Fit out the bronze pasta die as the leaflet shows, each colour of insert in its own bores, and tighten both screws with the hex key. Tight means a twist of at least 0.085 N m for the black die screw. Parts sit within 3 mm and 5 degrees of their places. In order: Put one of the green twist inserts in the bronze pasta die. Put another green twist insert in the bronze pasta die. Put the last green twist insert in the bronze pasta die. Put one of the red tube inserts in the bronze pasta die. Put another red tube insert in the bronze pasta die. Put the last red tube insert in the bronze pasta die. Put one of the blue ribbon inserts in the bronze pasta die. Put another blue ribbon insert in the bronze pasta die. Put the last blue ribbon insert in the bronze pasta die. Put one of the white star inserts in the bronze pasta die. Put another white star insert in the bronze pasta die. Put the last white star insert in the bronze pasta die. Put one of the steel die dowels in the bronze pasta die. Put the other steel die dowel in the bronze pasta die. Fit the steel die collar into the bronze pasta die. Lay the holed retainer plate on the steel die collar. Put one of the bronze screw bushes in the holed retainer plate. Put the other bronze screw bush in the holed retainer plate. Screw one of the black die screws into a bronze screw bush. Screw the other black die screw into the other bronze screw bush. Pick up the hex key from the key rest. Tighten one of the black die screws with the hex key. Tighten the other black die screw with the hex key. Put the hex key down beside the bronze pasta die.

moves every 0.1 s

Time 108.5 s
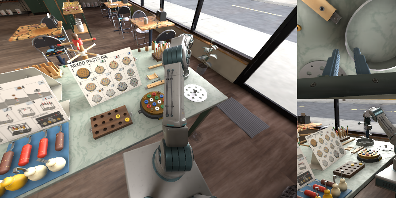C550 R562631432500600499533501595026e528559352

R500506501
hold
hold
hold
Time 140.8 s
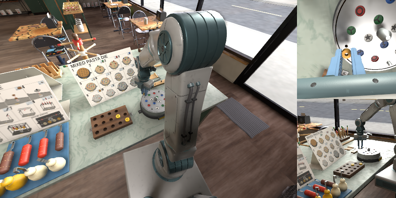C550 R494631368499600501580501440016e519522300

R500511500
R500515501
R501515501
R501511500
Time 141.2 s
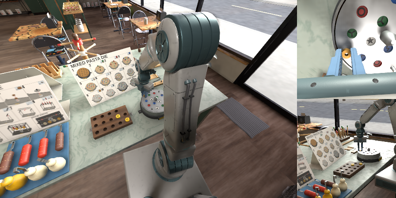C550 R494636368500600501580501440016e518523304

R500507500
hold
hold
R500501500500500500512
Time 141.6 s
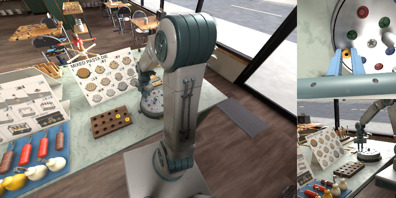C550 R495638368500600501580501440016e518523305

hold
hold
R499501500
R499500500
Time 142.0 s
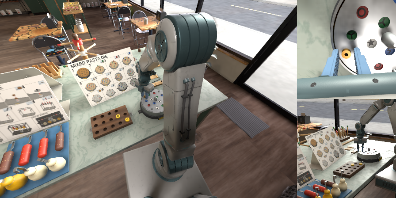C550 R495638368500600501580501440028e518523305

R500492500
R500484501
R504480502500498500500
R510482504500496500504
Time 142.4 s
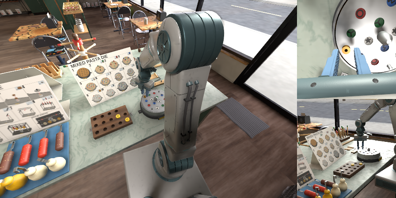C550 R496631369500600501581501442030e519522301

R523489510500493500500
R536496516500490500500
R544500519500489500500
R547500519500489500500
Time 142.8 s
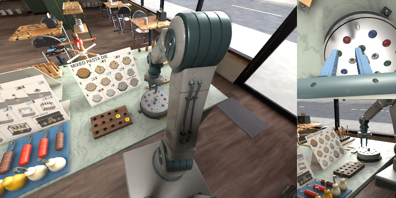C550 R512630375499600501589501454032e522522302

R547500520500488500500
R547500520500488500500
R547500520500489499500e517506516
R546501519500489499500
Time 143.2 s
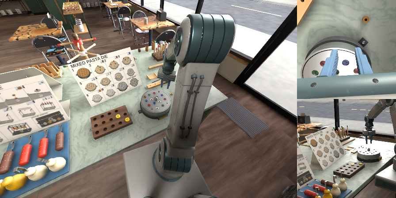C550 R533629384500600500596500471032e529524309

R542508518500489500500
R535515515500490500500
R524523510500494499500
R513528505
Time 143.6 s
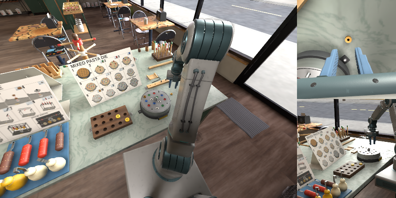C550 R546637390500600500598500482032e535529317

R504526502
R501520500
R500511499
hold
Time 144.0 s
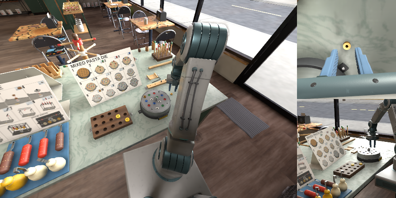C550 R547645390500600500598500482032e536531322

R500500500
hold
R500501500
R500508500
R500515500
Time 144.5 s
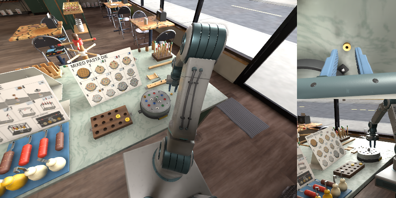C550 R547647390500600500598500482032e536532323

R501520499
R501521499
R500516499
R500510500
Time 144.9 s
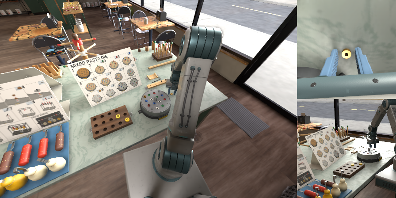C550 R547655389500600500598500482032e537535327

hold
hold
hold
R500501500500499500475
hold
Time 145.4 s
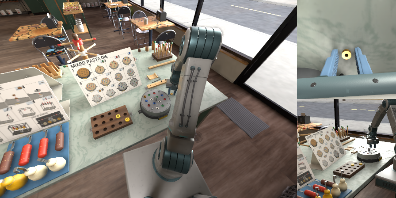C550 R547655390500600500599500483017e537535328

hold
hold
R500496499500501500500
R500486499500504500500
R498472495500507500500
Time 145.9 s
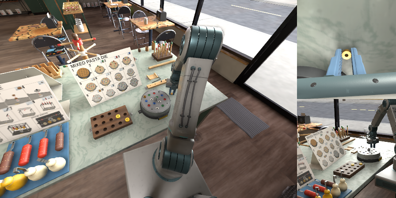C550 R547652389500600500598500480017e537534326

R494460488500511500500
R489460476500514500500
R484469463500516500500
R481477455500517501500
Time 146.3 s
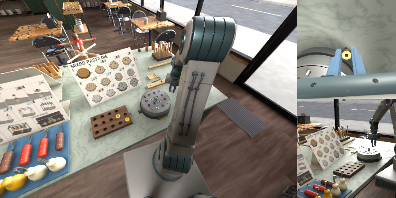C550 R542637379500600501592500461017e531525310

R479481453499517501500
R480483454499516500500
R482485458499515500500
R487493468500511500500
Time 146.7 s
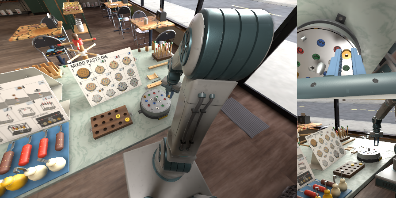C550 R534629360500600501580501440017e527519289

R493505483500506500500
R498509495
R499505499
hold
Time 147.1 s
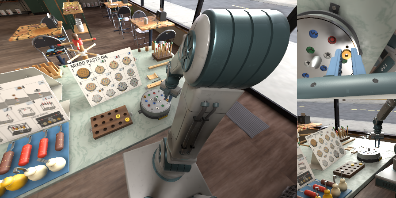C550 R532631355500600501577501436017e527518286

hold
hold
R501505501
R501510500
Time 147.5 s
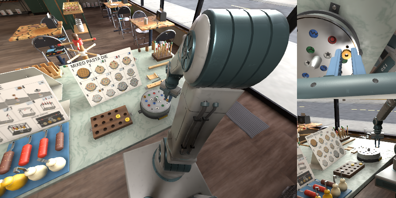C550 R532632355500600501577501436017e527518286

R501514500
R502515500
R501511500
R500507500
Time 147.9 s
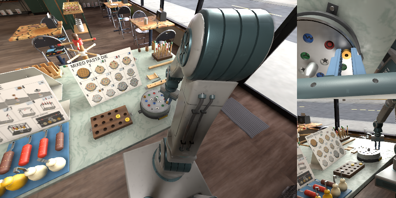C550 R532638355500600501577501436017e527519291

hold
hold
R500501500500500501512
hold
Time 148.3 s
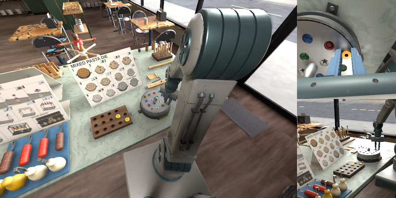C550 R532638355500600501577501436022e527519291

hold
hold
R500500500
R501493500
R500486502500499500500
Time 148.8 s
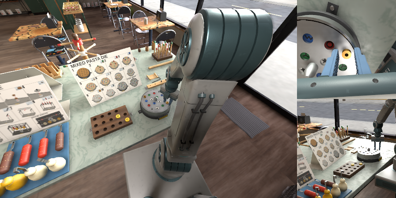C550 R532637355499600501577501436029e527519290

R500486507500495500500
R499492515500489500493
R499497528500480500500
R498500539500472500500
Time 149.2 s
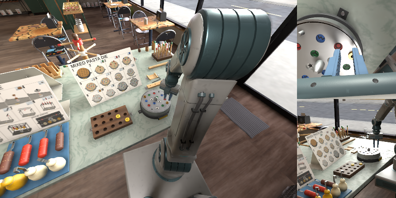C550 R532633362499600501587501450022e527520293

R497502546499467500500
R497502549500465500500
R497502550501464500500
R497501550500464500500e510518539
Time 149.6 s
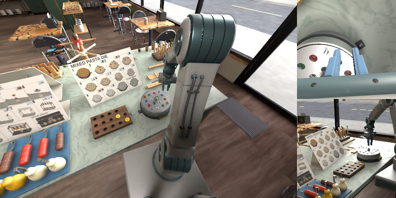C550 R531633383499600500600501500022e529525311

R498502551500464500500
R498502551501464500500
R497502550501464500500
R497502548501465500500
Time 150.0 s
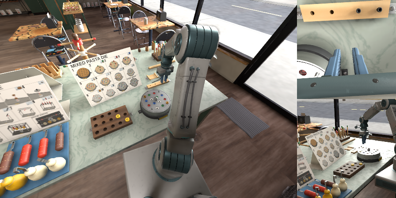C550 R530634405500600499585500553022e534535328

R498504542501468501500
R498505533501474500500
R499508522501483500500
R498512513500491500500
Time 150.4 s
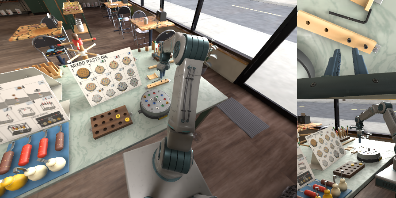C550 R529636420500600500558500581022e536545339

R500516506500497500500
R500517502
R500511500
hold
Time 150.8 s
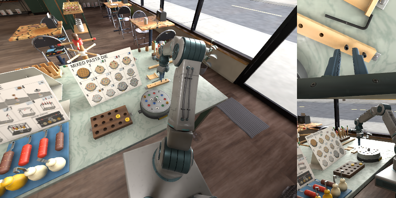C550 R529643422500600499556501583022e537548342

hold
R500505500
R500511500
R500514500
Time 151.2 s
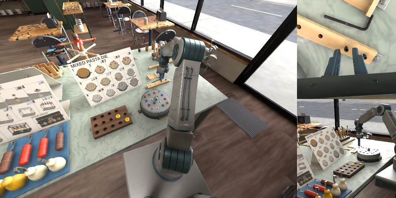C550 R529645422500600500556500583022e537549343

R500513500
R500509500
R500505500500500500478
hold
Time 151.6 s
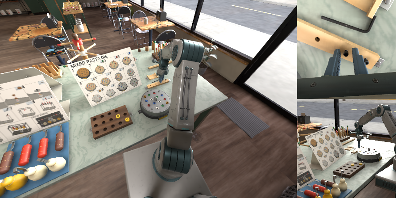C550 R529649422500600500556500583010e537551345

hold
hold
R500499500500499500500
R500494499500495500500
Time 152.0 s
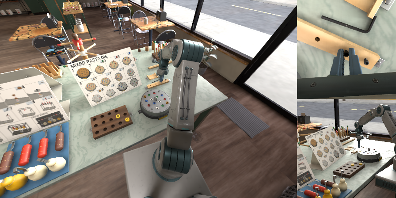C550 R529649422500600500555500584008e537550344

R500487499501491500500
R498481496501485500500
R495478493500480500500
R493481490499477500500
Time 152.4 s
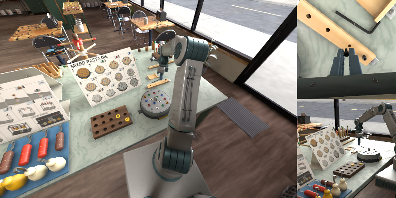C550 R527641420500600500532500595008e538547341

R492485487499474500500
R489489481500467500500
R484489475500461501500
R481489471500458501500
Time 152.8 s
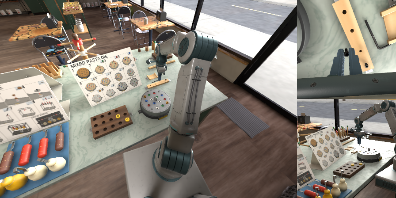C550 R522635411500600500480500598008e539541334

R481490469500457500500
R480490468500457500500
R480490469500458500500
R481490469500458500500
